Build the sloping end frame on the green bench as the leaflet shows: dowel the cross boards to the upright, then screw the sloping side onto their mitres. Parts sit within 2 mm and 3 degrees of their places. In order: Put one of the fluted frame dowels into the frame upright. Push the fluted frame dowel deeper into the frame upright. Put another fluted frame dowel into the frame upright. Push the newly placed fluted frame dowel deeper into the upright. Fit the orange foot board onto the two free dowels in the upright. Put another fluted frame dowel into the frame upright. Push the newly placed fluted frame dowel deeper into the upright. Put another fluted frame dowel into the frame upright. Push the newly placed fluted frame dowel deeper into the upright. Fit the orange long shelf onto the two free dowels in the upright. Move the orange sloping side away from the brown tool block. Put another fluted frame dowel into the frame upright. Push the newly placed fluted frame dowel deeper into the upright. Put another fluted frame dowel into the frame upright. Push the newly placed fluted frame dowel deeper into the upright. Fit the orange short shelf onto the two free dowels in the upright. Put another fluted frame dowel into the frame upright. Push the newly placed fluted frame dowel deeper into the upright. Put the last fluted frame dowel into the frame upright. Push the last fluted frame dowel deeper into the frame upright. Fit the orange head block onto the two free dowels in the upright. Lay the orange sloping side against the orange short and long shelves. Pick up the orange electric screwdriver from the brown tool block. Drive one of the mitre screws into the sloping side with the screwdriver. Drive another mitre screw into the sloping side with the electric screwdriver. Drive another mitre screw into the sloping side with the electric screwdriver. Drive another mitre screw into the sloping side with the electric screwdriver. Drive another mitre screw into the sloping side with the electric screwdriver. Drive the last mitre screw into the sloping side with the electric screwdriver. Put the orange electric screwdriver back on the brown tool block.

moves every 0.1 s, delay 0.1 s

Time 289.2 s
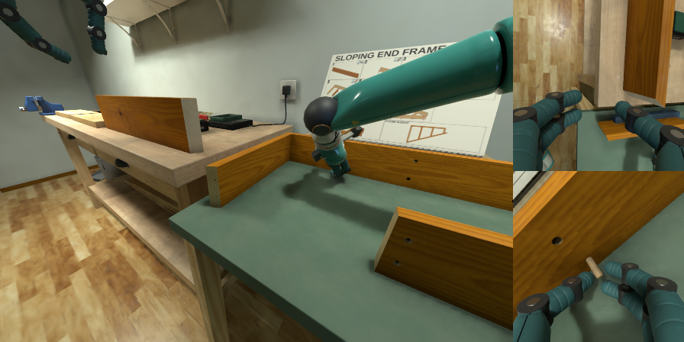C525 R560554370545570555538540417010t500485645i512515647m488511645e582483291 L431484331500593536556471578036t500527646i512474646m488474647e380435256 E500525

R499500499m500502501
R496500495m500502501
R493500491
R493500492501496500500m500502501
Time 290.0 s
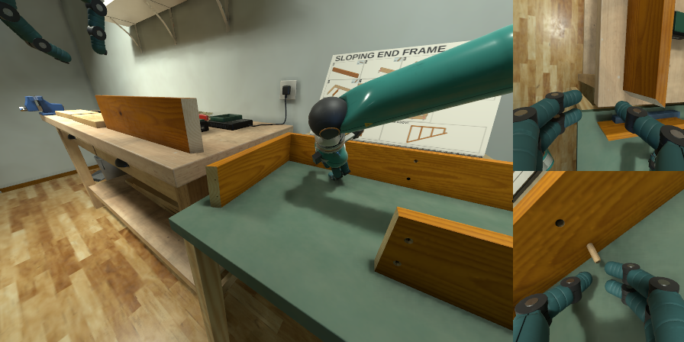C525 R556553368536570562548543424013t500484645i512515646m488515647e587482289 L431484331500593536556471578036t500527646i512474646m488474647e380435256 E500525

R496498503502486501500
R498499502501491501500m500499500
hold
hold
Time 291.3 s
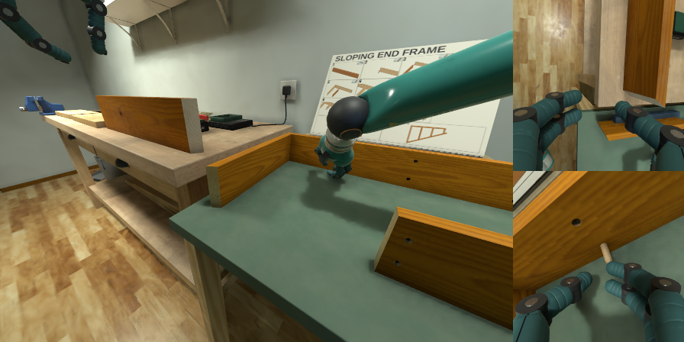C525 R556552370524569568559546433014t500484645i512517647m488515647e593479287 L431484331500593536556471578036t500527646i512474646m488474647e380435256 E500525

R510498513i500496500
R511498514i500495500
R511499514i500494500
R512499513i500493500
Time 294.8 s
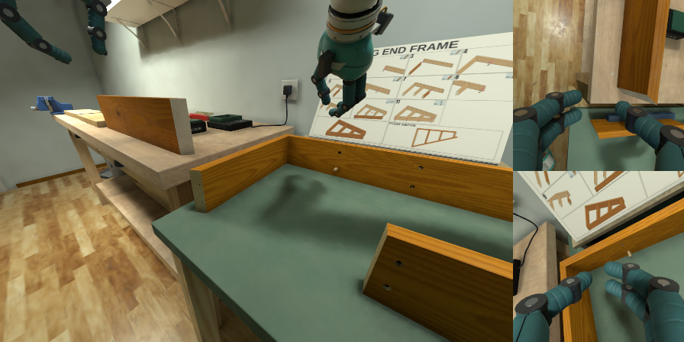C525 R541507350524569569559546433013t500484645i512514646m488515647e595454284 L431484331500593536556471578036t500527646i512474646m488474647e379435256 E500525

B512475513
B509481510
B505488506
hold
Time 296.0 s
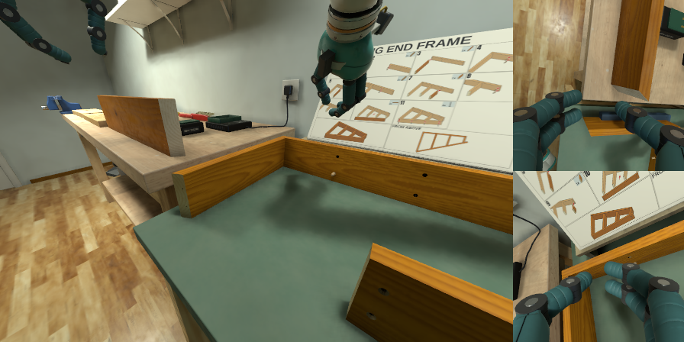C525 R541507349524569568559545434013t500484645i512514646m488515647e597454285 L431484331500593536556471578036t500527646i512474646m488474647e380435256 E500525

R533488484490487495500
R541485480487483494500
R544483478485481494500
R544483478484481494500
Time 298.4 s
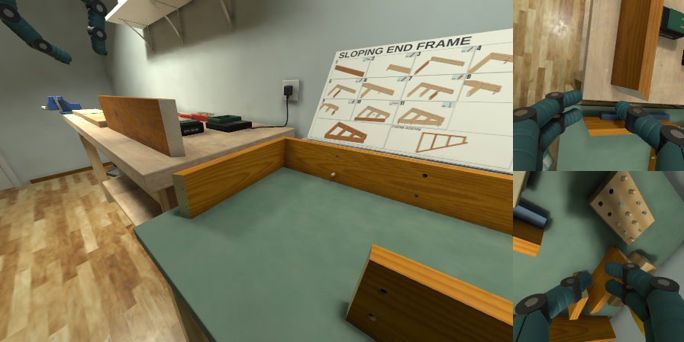C525 R646514301528590467595469495013t500484645i512514646m488515647e632448246 L431484331500593536556471578036t500527646i512474646m488474647e380434256 E500525

R540528487488506495500
R540529486488505495500
R540529486489505494500
R540526487491505495500
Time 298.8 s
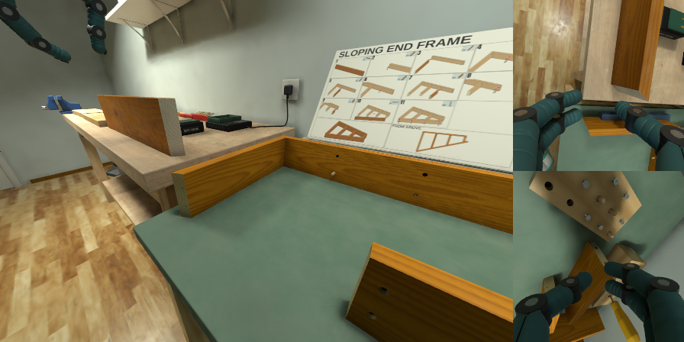C525 R663526295530580449592461493013t500484645i512514646m488515647e629456254 L431484331500593536556471578036t500527646i512474646m488474647e380434256 E500525

R533521489493503496500
R524515492495502497500
R513508496497501498500
hold
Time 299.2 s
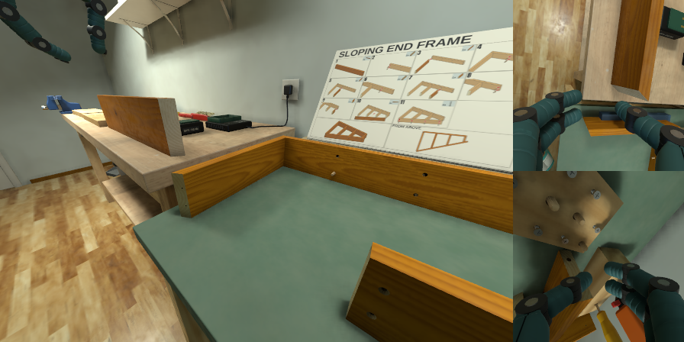C525 R676534290531573439589456492013t500484645i512514646m488515647e625467262 L431484331500593536556471578036t500527646i512474646m488474647e380434256 E500525

hold
hold
R499505499
R499511499i500501500m500499499
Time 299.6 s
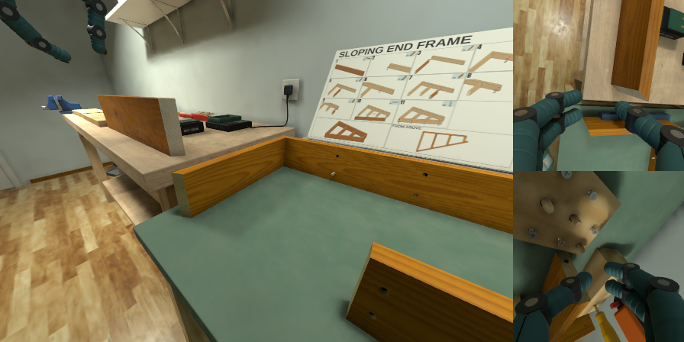C525 R676534290532573439589455493013t500484645i512514646m488515647e625468263 L431484331500593536556471578036t500527646i512474646m488474647e380434256 E500525

R498515499t500503499i500499500m500496499
R498517499t500501500m500499500
R499516499t500503499m500498499
R500513500t500504499i500497499m500496499
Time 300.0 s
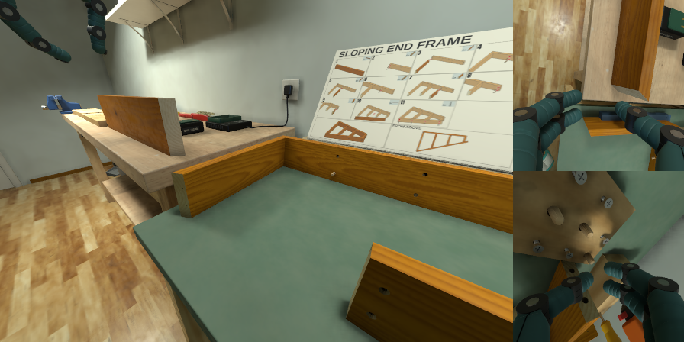C525 R676541289532573439589455493010t500486645i512514646m488513646e624471263 L431484331500593536556471578036t500527646i512474646m488474647e380434256 E500525

R500509500t500501500i500500501m500499500
R499506500t500503499i500498499m500498499
R500503500t500498501i500500501m500503501
hold
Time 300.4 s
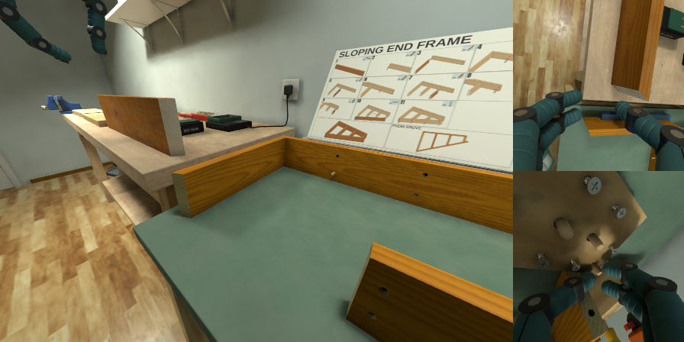C525 R676545289532573439589455493006t500489644i512513646m488510646e624474264 L431484331500593536556471578036t500527646i512474646m488474647e380434256 E500525

hold
Rt500497501
Rt500502501i500496500m500496500
R500501500500501500500t500503501i500495500m500495500
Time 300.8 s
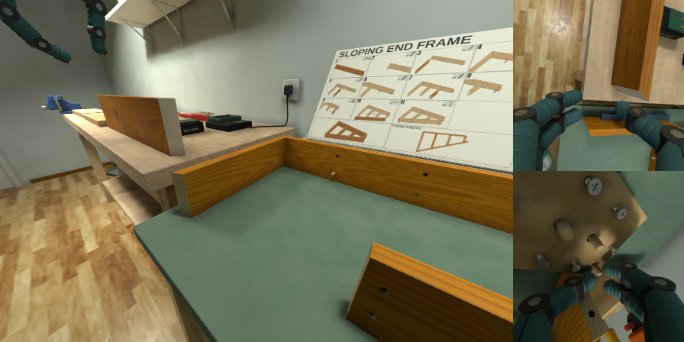C525 R676545289532573439589455493008t500488645i512513647m488513647e623474264 L431484331500593536556471578036t500527646i512474646m488474647e380434256 E500525

R501502500i500495500m500495500
Rt500504500i500494500m500495500
Rt500501500i500498499m500499500
R500502500t500503499i500496498m500498499
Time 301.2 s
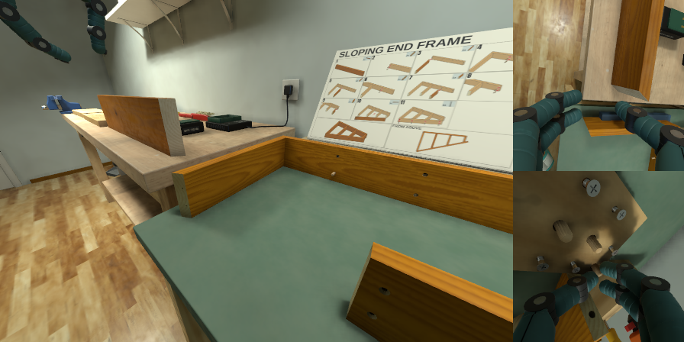C525 R676545289531573439589455492000t500491645i512509648m488507647e623475265 L431484331500593536556471578036t500527646i512474646m488474647e380435256 E500525

Rt500504498i500494497m500498498
hold
Rt500504498i500493497m500497499
hold
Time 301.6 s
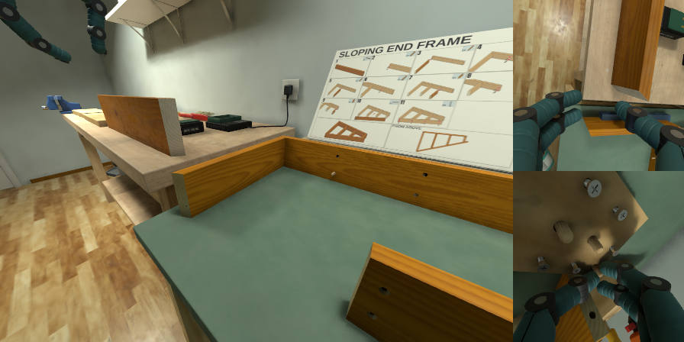C525 R676545289531573439589455492000t500493645i512510647m488505645e623475265 L431484331500593536556471578036t500527646i512474646m488474647e380435256 E500525

hold
hold
hold
hold
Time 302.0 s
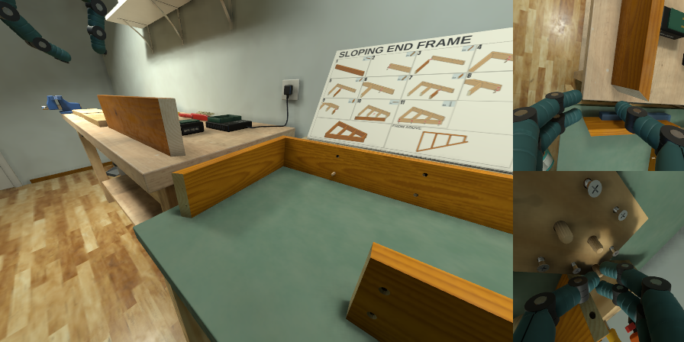C525 R676545289531573439589455492000t500493645i512509647m488504645e623475265 L431484331500593536556471578036t500527646i512474646m488474647e380434256 E500525

R501499500
R501497500
R500494500t500503499i500494498m500501500
R500491499t500502500
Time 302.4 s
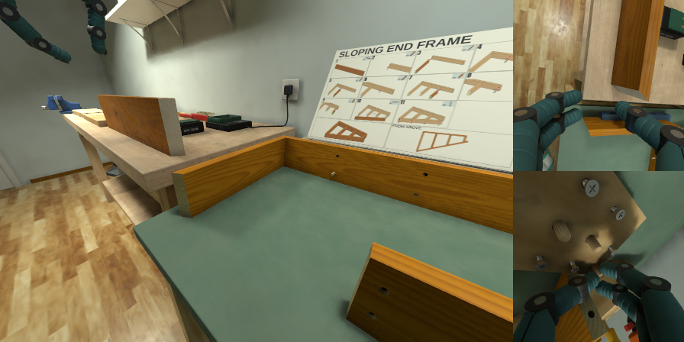C525 R676544289531573439589455492000t500492645i512509647m488504645e623475265 L431484331500593536556471578036t500527646i512474646m488474647e380434256 E500525

R500489499
R500489500i500495498
R500489500
R500489500
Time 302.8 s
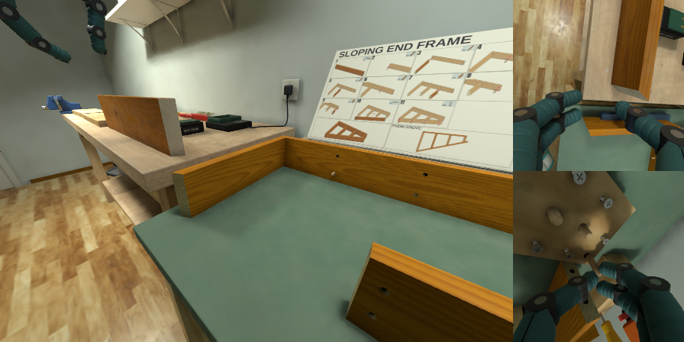C525 R676540289531573439589455492000t500492646i512509647m488505645e624472263 L431484331500593536556471578036t500527646i512474646m488474647e380434256 E500525

R500491500
R500494500
hold
hold
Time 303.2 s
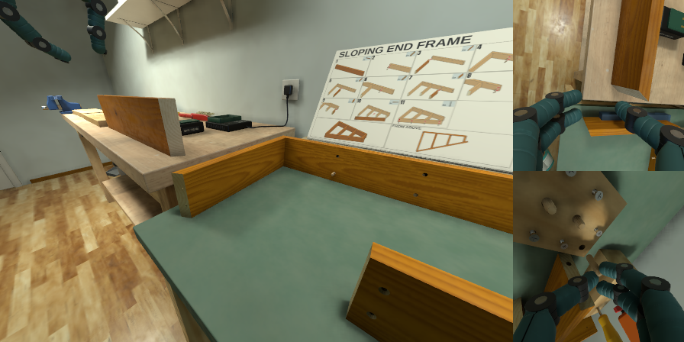C525 R676536289531573439589455492000t500492646i512509647m488505645e625469262 L431484331500593536556471578036t500527646i512474646m488474647e380434256 E500525

hold
R500489500 L502504498499496499500t500491500i500508500m500508500
R498477500500501500500 L504508495498492499500t500496499i500502499m500503499
R489470503503503500500 L506512493496487498500t500485495i500511497m500512497
R477472506507505500500 L507515491495484497500t500495500i500504500m500505500
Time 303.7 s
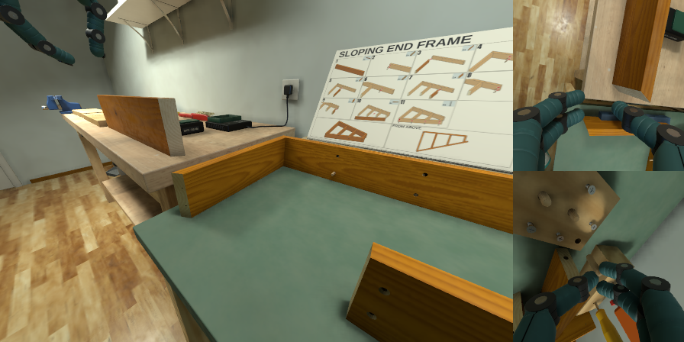C525 R676532289531573439589455491000t500492646i512509647m488505645e626466261 L432486330498594534551471581027t500522645i512478646m488478646e381435257 E500525

R463480509512507500500 L508517490494482497500t500498501m500503501
R452490511515509499500e509475479 L508517490494482497500t500500503i500501502m500501502
R448494512516511499500e507480481 L508517490494482497500t500499501i500503501m500503501
R447494512516511500500t500504498 L508517490494481497500t500493497i500505498m500506498
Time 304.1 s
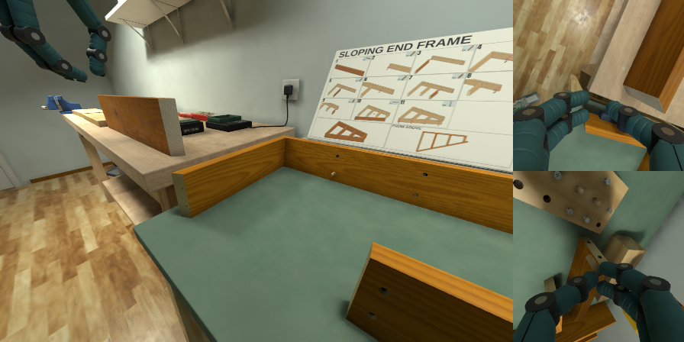C525 R661523293526582449587457476000t500492646i512509647m488505645e630455253 L435493326495597525527477593018t500517645i512482646m488482646e383435261 E500525

R447495512516511500500t500505497m500499500 L509518491494481497500t500480491i500515494m500516494
R447494513516511500500i500495498 L510516493495482497500t500501500i500501500m500501500
R448495513516511499500t500505498i500494498 L511517495495482497500t500506503i500498502e509500510
R447495512517511499500 L512517497494482497500m500493503
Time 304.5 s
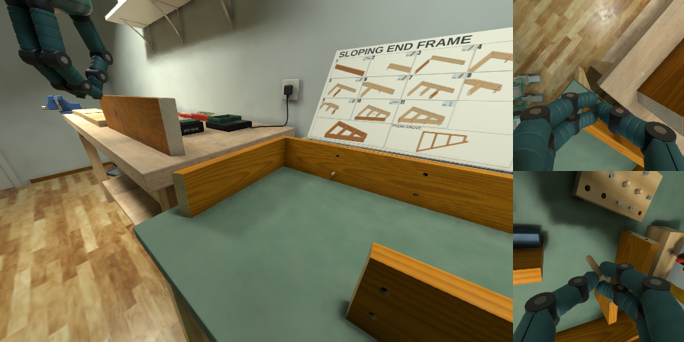C525 R638521299521592466581464453000t500493645i512509647m488504645e632450246 L439500321493599515500485599000t500505641i512491643m488493644e386437265 E500525

R447495512517511500500t500503499 L515516500494482497500
R448495512516511500500t500504499 L517517502494482497500
R449496514516511500500 L519516505495482497500
R450497515517511500500t500503499i500494498 L520516507495482497500
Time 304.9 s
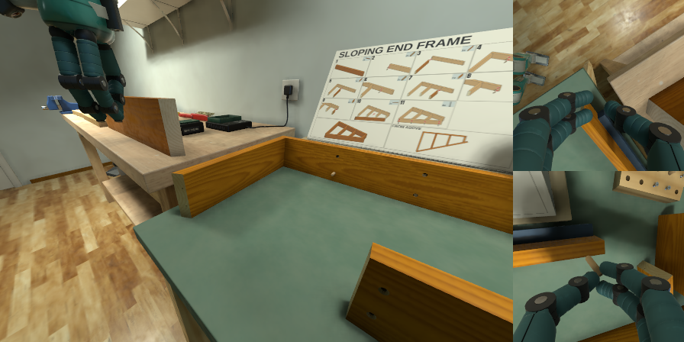C525 R615519305519597487571477434000t500492645i512509647m488504645e632448245 L445507321495600505472494596012t500515645i512486646m488486646e391438271 E500525

R452498517517511499500i500495498m500501500e493496514 L521516508495482497500
R455500520516511499500 L521516508495481497500
R458501522516510500500 L521516508495481497500
R459503523517510500500 L522517508495482497500
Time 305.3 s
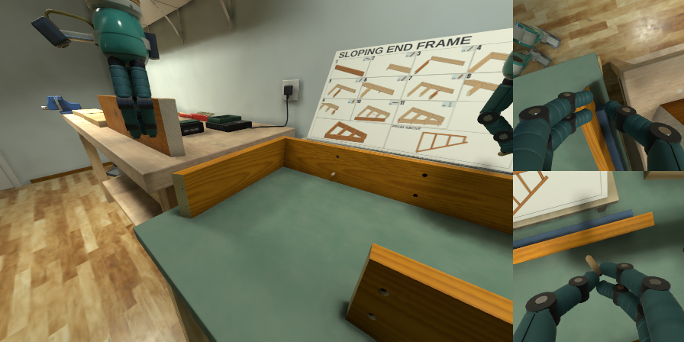C525 R595518313520598508559494420000t500492645i512509647m488505645e629447251 L454514324499600496447503585012t500515646i512486646m488486646e399442279 E500525

R460502524517510499500 L523518509495483497500
R460502524517510499500 L523519509496484497500
R459502524517510499500 L516520506497489498500
R459503523517510499500e471507534 L508519503499494498500
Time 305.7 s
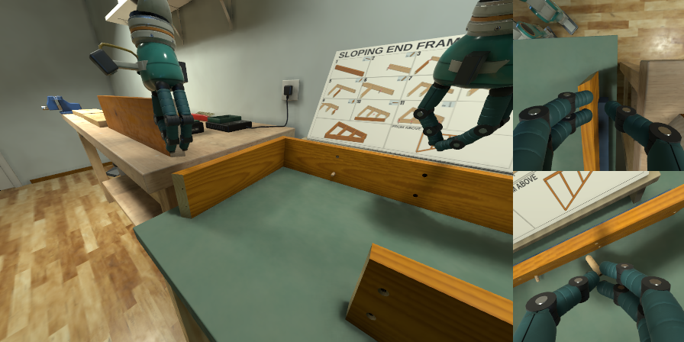C525 R577519323524593529547515413000t500492645i512509647m488505645e622450263 L464522327505599488427512567013t500515646i512486646m488486646e408448285 E500525

R459504523517510499500e467508535 L503519501500498499500
R460507524517510499500e462512535 L500517500
R460515524515509499500 L500513499
R461519524514508499500 L499507500
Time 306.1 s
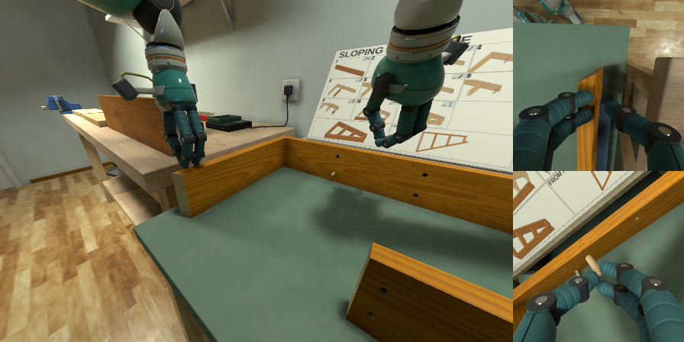C525 R560521334532583546534535413000t500492645i512509647m488505645e608454278 L467530328508599487424514563012t500515646i512486646m488487646e409452287 E500525

R465527523512507499500
R472529523510506499500 L499507501m500498502
R485526521507504500500 Li500499501m500497502
R497521519504502500500i500494498m500499500
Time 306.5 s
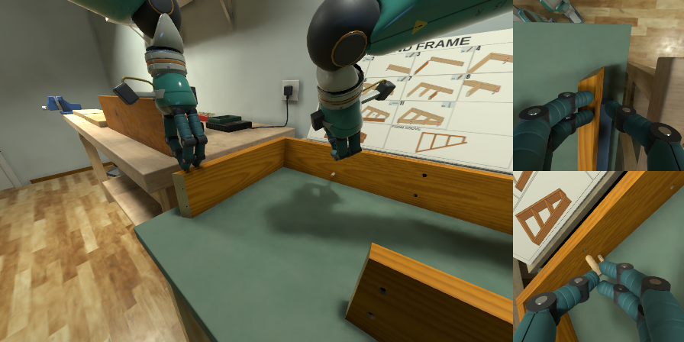C525 R545531344538573557526550418000t500492645i512509647m488505645e590465290 L467530328508599488424514564012t500515646i512486646m488487645e409453287 E500525

R505515515502500500500t500504498 Li500499501m500497503
R507510511t500502498i500495498m500500501
R505505506t500502499 Li500498501m500496503
Lm500496503
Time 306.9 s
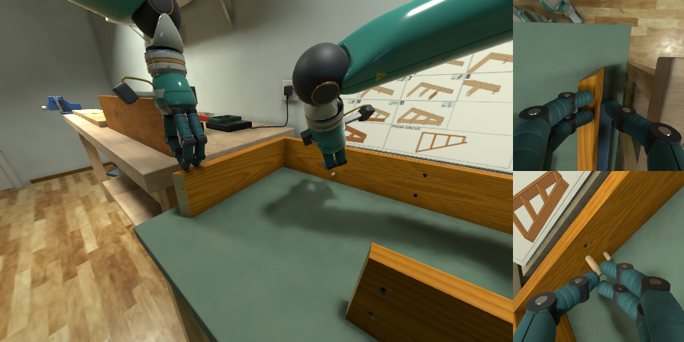C525 R545538350540571559525553419000t500492645i512509647m488505645e587470291 L467530328508599488424515564012t500515646i512486646m488487645e409453287 E500525

hold
Li500498501m500495504
hold
hold
R499500502 Lm500494504
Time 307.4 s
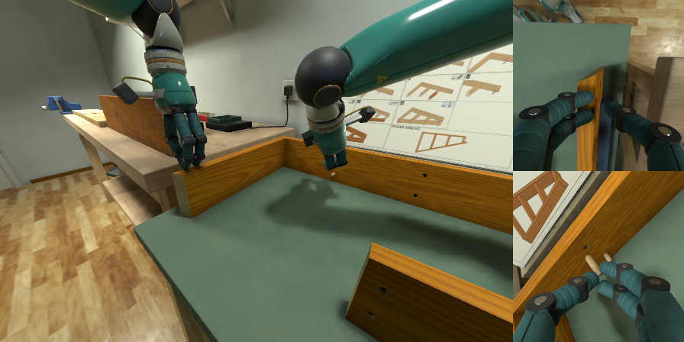C525 R546539351539571559525553419000t500492645i512509647m488505646e587470291 L467530328509599488424514564012t500515646i512485647m488487646e409453287 E500525

R499500503
hold
Lm500493504
hold
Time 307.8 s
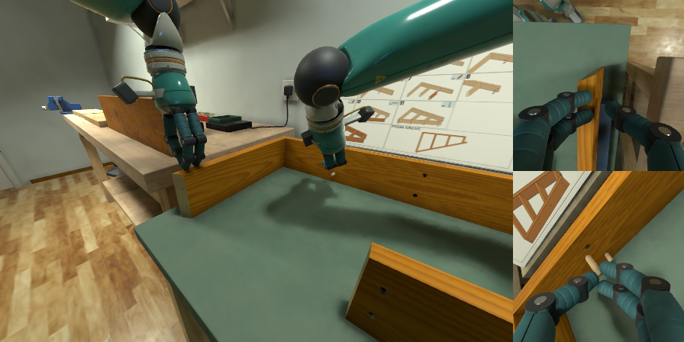C525 R546539351539571559525553419000t500492645i512509647m488505646e587470291 L467530328509599488424515564013t500515646i512485647m488487646e409453287 E500525

Li500501500
R501500502500501500500
R503500503500503500500 Lm500492504
R503501503499504500500
R504501503499504499500
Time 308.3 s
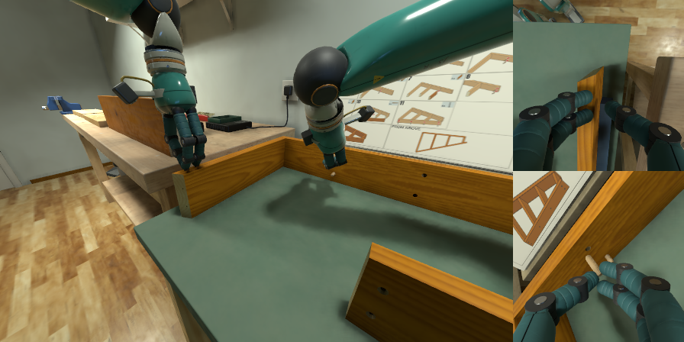C525 R546538352541571558522553419000t500492645i512509647m488505646e587470291 L467530328509599488424514564012t500515646i512485647m488487646e409453287 E500525

R503500503499503499500 Lm500491504
R502500503500502500500
hold
R500501501 Lm500491504
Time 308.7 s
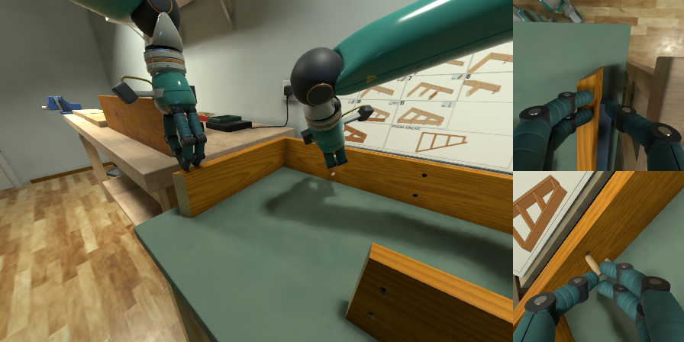C525 R547538352544571555520553417000t500492645i512509647m488505646e586470291 L467530328509599488424514564013t500515646i512486647m488486646e409453287 E500525

hold
hold
Lm500490504
R501501501
hold
